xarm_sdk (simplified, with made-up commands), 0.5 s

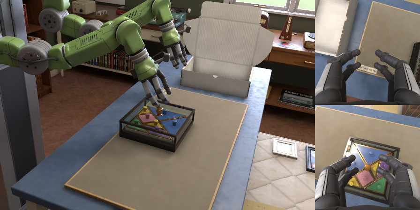R 612 -3 144, 50 13 -85, 26 -97 0, 54, tips 18 -36 147, 18 35 147, -18 31 147, -18 -31 147. L 569 319 162, 42 10 -90, 24 -97 0, 34, tips 18 25 146, 18 -25 147, -18 -25 147, -18 25 147. Base. Camera 934 -919 620, -31 83 -46, 92 38 6
right.set_servo_cartesian([612.3, -3.5, 144.4, 179.9, -31.3, 15.1])
right.set_gripper_position(365)
right.move_thumb(18.4, -35.7, 146.5)
right.move_index(18.4, 34.6, 146.7)
right.move_middle(-18.4, 31.0, 146.7)
right.move_ring(-18.4, -31.4, 146.7)
left.set_servo_cartesian([569.3, 318.8, 161.9, -179.9, -25.8, 13.8])
left.set_gripper_position(230)
left.move_thumb(18.4, 25.3, 146.4)
left.move_index(18.4, -24.8, 146.6)
left.move_middle(-18.4, -24.9, 146.6)
left.move_ring(-18.4, 24.9, 146.7)
base.move(0.0, 0.0, 0.0)

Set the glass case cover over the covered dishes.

right.set_servo_cartesian([562.1, -17.7, 207.4, 179.9, -31.1, 15.0])
right.set_gripper_position(405)
right.move_thumb(18.4, -37.7, 146.5)
right.move_index(18.4, 37.9, 146.7)
right.move_middle(-18.4, 37.9, 146.2)
right.move_ring(-18.4, -38.4, 146.2)
left.set_servo_cartesian([568.9, 318.8, 162.3, -180.0, -25.8, 13.9])
left.set_gripper_position(229)
left.move_thumb(18.4, 25.4, 146.4)
left.move_index(18.4, -25.1, 146.6)
left.move_middle(-18.4, -25.0, 146.5)
left.move_ring(-18.4, 24.4, 146.3)
base.move(-0.2, -0.2, 0.0)
